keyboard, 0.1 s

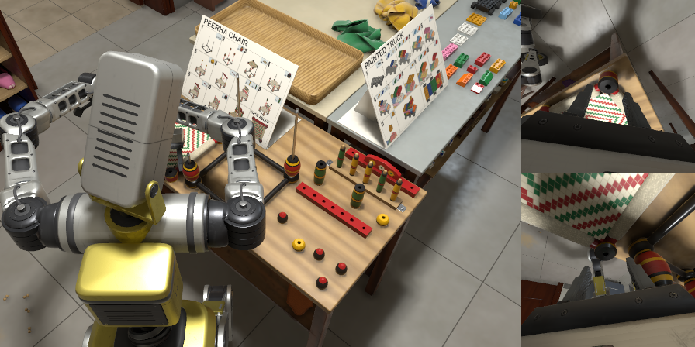R -281 1114 909, 3 93 -37, 100 0 6, 63. L -451 1113 1062, 21 98 2, -6 -1 100, 54. Base. Camera 1899, 0 78 62, 100 0 0

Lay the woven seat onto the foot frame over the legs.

R> f9 x9 L> f10
